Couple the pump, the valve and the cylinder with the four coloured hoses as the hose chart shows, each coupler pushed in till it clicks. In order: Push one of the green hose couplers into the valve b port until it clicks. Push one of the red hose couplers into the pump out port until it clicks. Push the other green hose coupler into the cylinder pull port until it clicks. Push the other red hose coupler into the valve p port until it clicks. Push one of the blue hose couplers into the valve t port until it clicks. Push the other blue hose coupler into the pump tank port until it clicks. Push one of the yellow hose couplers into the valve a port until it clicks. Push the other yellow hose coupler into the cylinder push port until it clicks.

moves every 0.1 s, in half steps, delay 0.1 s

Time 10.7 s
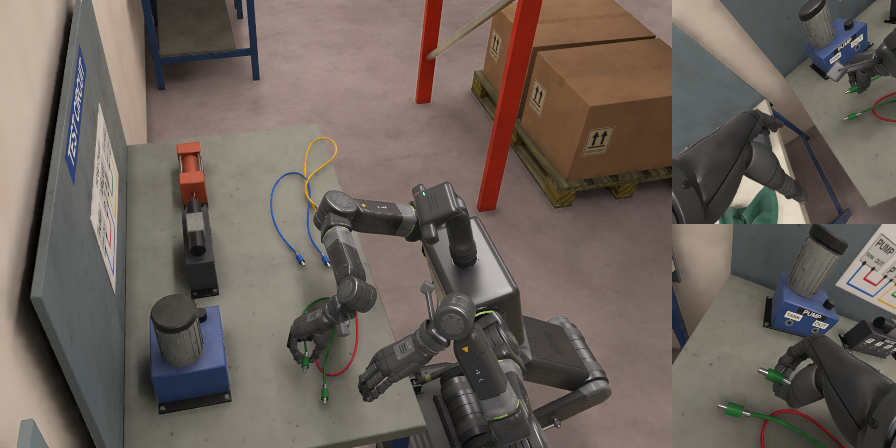C541 R483823501492598480401495514011t514531624i523558626m506557625r490540559l479540553e502782586 L531781453500600500598500522096t515512623i521394624m504394625r487393622l472396602e593790423

R470500611500528497500t502515495i499492497m500494497
R470502608501528499500t502517495i498491497m499493497r500501499e499482575
R471502609501530499500t503519493i498490496m499492496l500501499e506476576
R471500609500532500500t503522492i498489495m499491495r500501499e513472575
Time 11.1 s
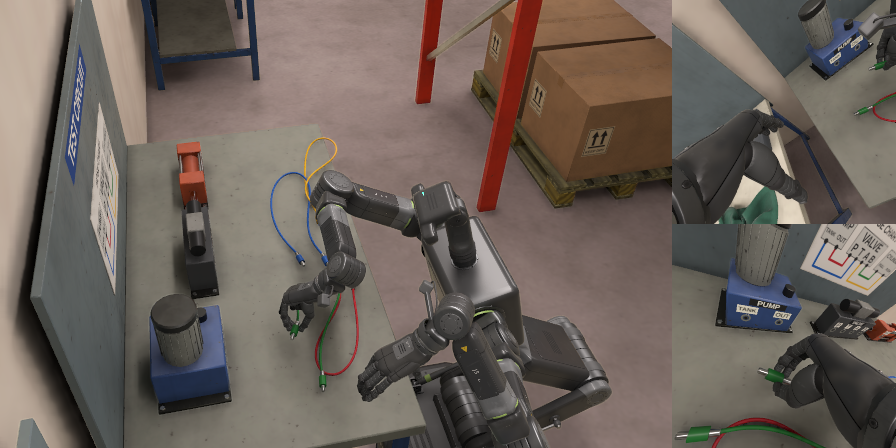C541 R476822524489598482406496534011t514531624i524558626m507557625r490541557l478541552e500779603 L530781453500600500598500522096t515512623i521394624m504394625r487393622l472396602e593790423

R470502611500534500500r499501499e515478573
R470504611500534497500t503519493i498490496m499492496r499501499e515486568
R469504609500534497500t503517495i498491497m499493497r499501499e520482565
R469502609501534499500t503516495i498492497e520488562
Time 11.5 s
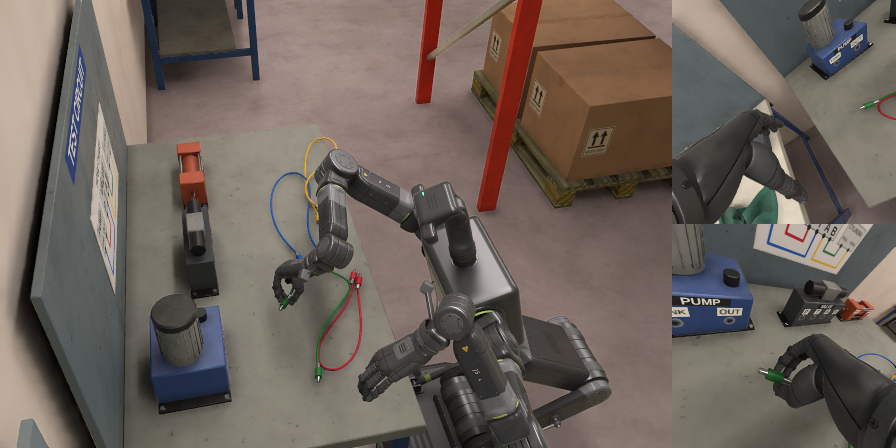C541 R470823547486598484417497555011t514532624i524558625m506557625r490542556l478542551e503774619 L531781453500600500598500522096t515512623i521394624m504394625r487393622l472396602e593790423

R471500609500534500500t503518494i498490497m500492497e515502559
R471502609499534499500t502516495i498491497m500493497r500501500e519500558
R470502611499534499500t502515495m500494497e526492556
R470502611500534500500t502516495e523500554
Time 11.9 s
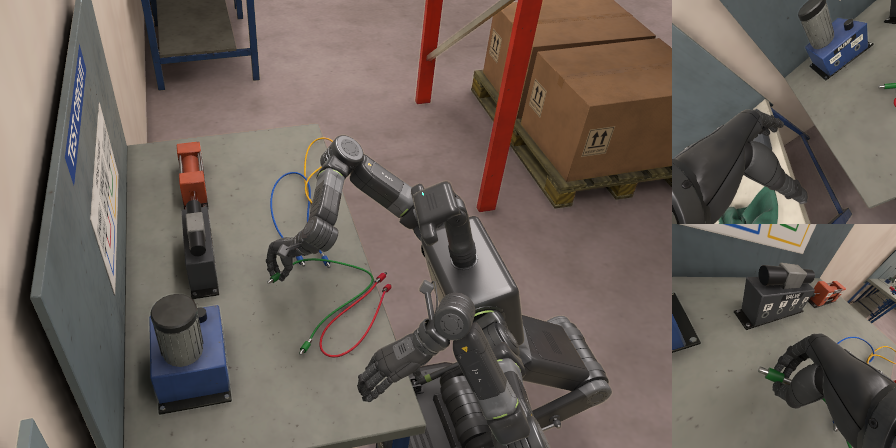C541 R463824567484598487431498572011t515531624i524558625m506557625r489543556l478542551e507773634 L530781453500600500598500522096t515512623i521394624m504394625r487393622l472396602e593790423

R469502609500532500500e519512555
R470502608500530500500t502515495
R469502609500528500500
R469502609500528500500
